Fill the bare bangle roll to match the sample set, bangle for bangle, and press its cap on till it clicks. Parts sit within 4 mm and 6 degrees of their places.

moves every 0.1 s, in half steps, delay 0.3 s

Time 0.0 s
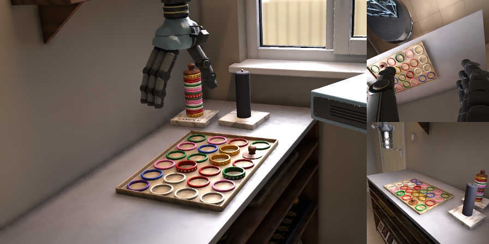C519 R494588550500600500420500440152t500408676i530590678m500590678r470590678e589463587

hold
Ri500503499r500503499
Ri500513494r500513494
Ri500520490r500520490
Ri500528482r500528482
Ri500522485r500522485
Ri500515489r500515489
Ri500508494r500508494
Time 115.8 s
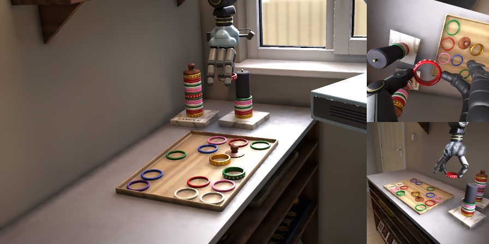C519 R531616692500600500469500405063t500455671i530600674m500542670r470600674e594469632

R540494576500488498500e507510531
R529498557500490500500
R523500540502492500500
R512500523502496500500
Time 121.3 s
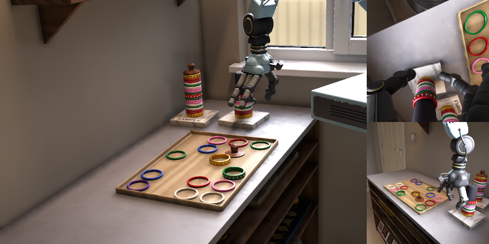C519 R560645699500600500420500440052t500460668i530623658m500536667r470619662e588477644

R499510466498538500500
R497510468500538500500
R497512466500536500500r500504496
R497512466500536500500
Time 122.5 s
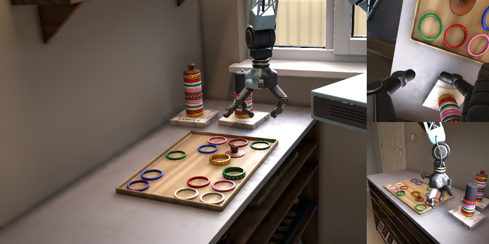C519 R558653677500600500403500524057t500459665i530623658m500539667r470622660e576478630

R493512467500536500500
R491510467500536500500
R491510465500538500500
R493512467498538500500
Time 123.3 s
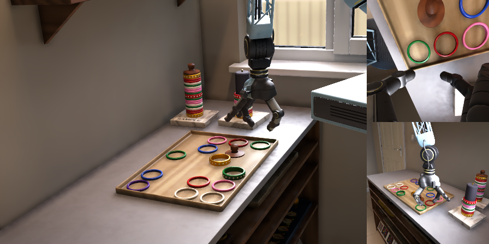C519 R555657662500600500432500573057t500459665i530623658m500539667r470622660e568481620

R491510467500536502500e482506474
R492510471500532500500e486506479
R492508477500528500500
R495506484500520500500
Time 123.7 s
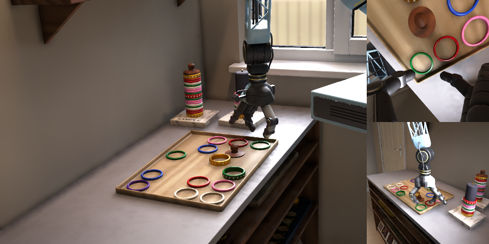C519 R553660655500600500456500590057t500459665i530623658m500539667r470622660e563483614

R497502490500512500500
hold
hold
R500500500
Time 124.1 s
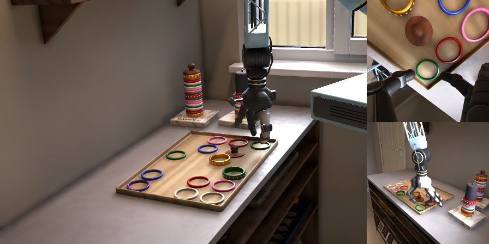C519 R551662650500600500477500597057t500459665i530623658m500539667r470622660e560484610

hold
hold
hold
hold
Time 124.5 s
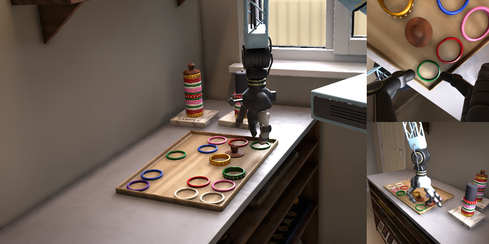C519 R551662649500600500478500597057t500459665i530623658m500539667r470622660e560484609

R504508504
R505516508
R501520508
R500520504502500500500
R500518500
R502516500
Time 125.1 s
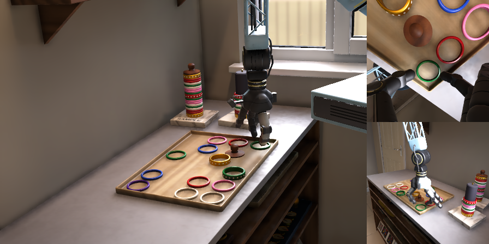C519 R552664650500600500478500597057t500459665i530623658m500539667r470622660e560485612

hold
R500504500
hold
Rt500502500m500497500r500503497
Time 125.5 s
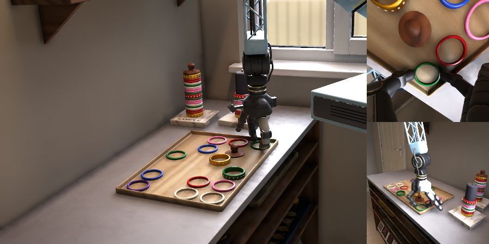C519 R552668650500600501478499597057t500459665i530623658m500539667r470622660e558487617

Rt500504499i500499501m500493498r500501499
Ri500497503r500499501
Ri500496503r500498502
R500502500i500496503m500495499r500498501
R500500500i500497502r500498501
Ri500495504m500496500r500499501
R500498500t500504499i500494504m500495499r500495503
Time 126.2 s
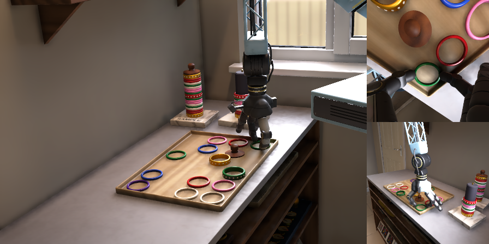C519 R552668650500600501478499597054t500460664i530621661m500537666r470620661e558488617

R500494500t500504499i500494504r500494504
R500488500498502500500i500495503m500494498r500496503
R500480500t500504498i500495503m500493497r500494504
R500476500t500505498i500494504m500492497r500493505
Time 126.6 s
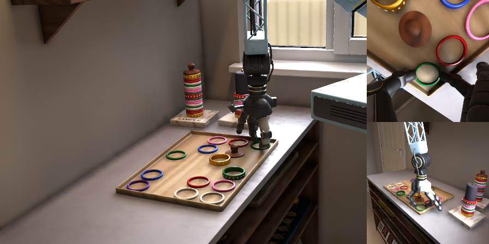C519 R552667650500600501478499597052t500461664i530614665m500536666r470615665e559487616

R502482500t500506498i500494504m500491497
Rt500507498i500494504m500490497r500494503
Ri500494503m500489496r500496502
R500500500t500508497i500494503m500488496r500495502
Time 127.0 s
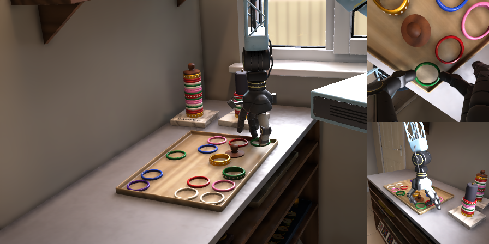C519 R552664650500600500478500598052t500461663i530609669m500536666r470610669e560485612

Rt500509497i500494503r500493503
R500486500500496500500i500495503r500493504
R500464504500492500500
R499438514500484500500e530468454
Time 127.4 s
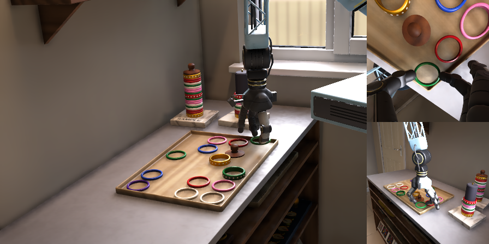C519 R552663651500600500478500598052t500461664i530601673m500536666r470603672e560484612

R498416528500474500500i500498501r500497501e542458451
R496406544500468500500e551456462
R497406556500466498500
R494414568500466498500
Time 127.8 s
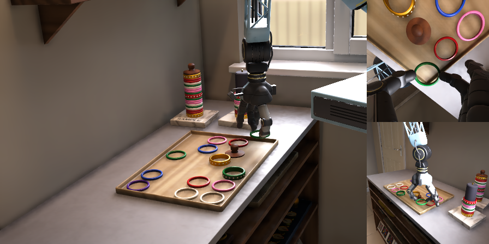C519 R552655652500600500472500596052t500461664i530597676m500536666r470597676e564480606

R491420576500466498500
R493428584500466498500
R492434590500466500500
R490442593500466500500e507500535
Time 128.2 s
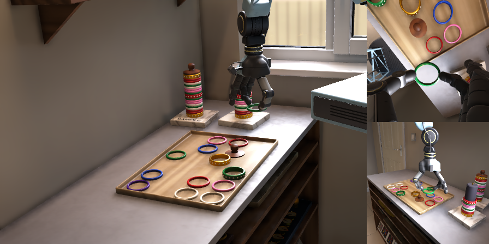C519 R550635663499600500449500586052t500461664i530596676m500536666r470594676e576471601

R489450599500466500500e497508538
R487460601500466498500
R489468605502466500500
R491480600502468500500
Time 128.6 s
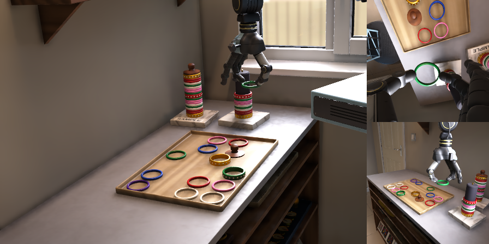C519 R548619685500600500426500567052t500461664i530596676m500536666r470594676e581469610

R492492588502474500500
R492500570502480500500
R494502548500486502500
R498502526500492502500
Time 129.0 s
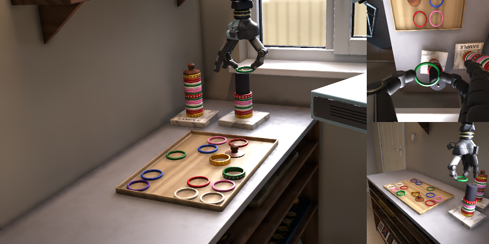C519 R546613705500600500413501549052t500461664i530596676m500536666r470594676e579473619

hold
R500500502502500500500
hold
hold
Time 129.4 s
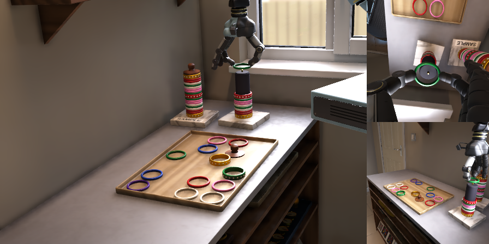C519 R545614716500600499407500538052t500461664i530596676m500536666r470594676e577477628

hold
hold
hold
R500506504
R499512506
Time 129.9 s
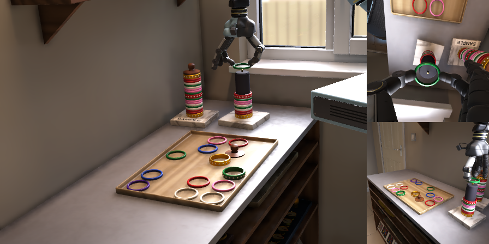C519 R545614716500600500408500538052t500461664i530596676m500536666r470594676e577476628

R499518506
R500522502e486512505
R500526500
R500532500
R502546500
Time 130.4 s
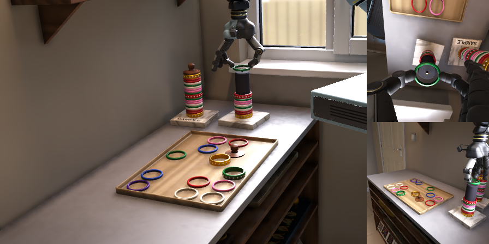C519 R545617717500600500408500538052t500461664i530596676m500536666r470594676e575479629

R500560500
R498564500
R500560500
R500546500
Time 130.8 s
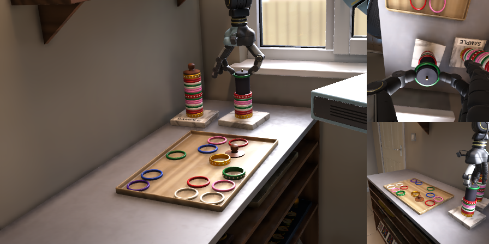C519 R545626717500600500408500538052t500461664i530596676m500536666r470594676e571483633

R500530500t500507497i500499500m500491497
R498514500t500502499m500497499e492508503
Rt500500501i500501500m500500501e494504497
Rt500499502i500501500m500501502
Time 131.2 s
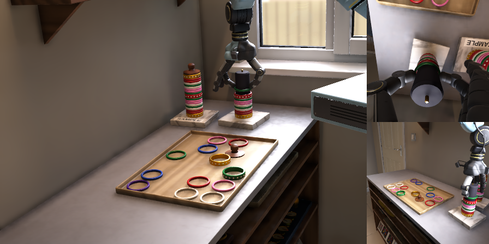C519 R545637717500600500408501538052t500461664i530596676m500536666r470594676e568487638

Rm500502503
Rt500499503m500502503
Rt500498504m500502503
Rt500499503
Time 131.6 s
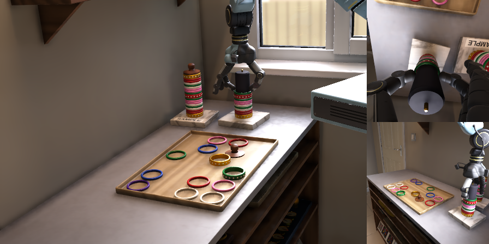C519 R545638717500600500408500538053t500460664i530596676m500536666r470594676e568488637

Rm500500501
Rt500501500
Rt500501499
hold
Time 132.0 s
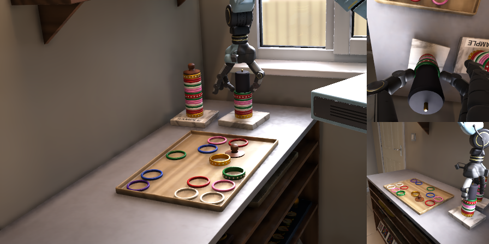C519 R545638717500600500408500538058t500457668i530596676m500539670r470594676e568488637

Rt500500499
Rt500500499
hold
hold
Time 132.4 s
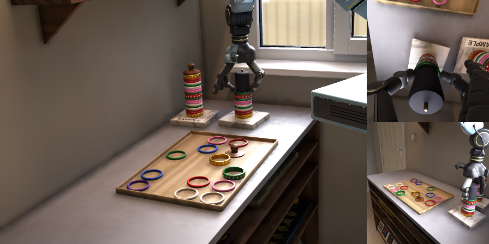C519 R545638717500600500408500538057t500458668i530596676m500539670r470594676e568488637

R491502483
R483506462500498500500t500501498i500529481m500501498r500530481
R469516437500488500500t500501500i500528481m500499500
R461528420500476500500t500504499i500518487m500495499r500520487
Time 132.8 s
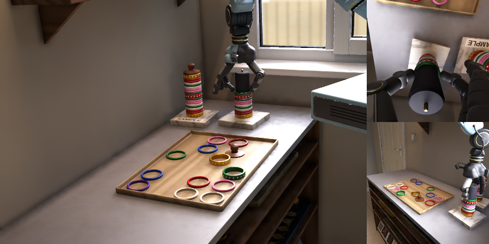C519 R544638716500600500408500538057t500458667i530596676m500539670r470594676e567487636

R457534416500470500500t500504499i500501499m500493499r500497502e483498468
R455538416500468500500t500499500i500506495m500502500r500503497e481504470
R455542418500466500500t500499500i500507494m500500499r500503498e480508476
R457544420500466500500t500502499i500503498m500497498r500497502e480510480
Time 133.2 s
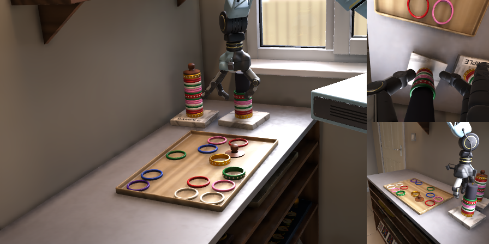C519 R537643702500600500404500527053t500460666i530617663m500537669r470621660e566486632

R457544420500468500500t500498499i500504496m500503498r500504497e477512482
R457546420500468502500e475516482
R462542430500472502500
R469534443500476500500t500498500
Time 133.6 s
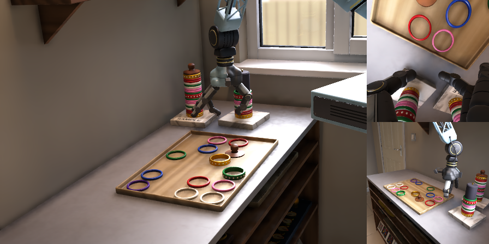C519 R528652684501600500400501501049t500462665i530621660m500534668r470619662e562488626

R477524460500482500500
R484514473498490502500
R493506485498496502500
hold
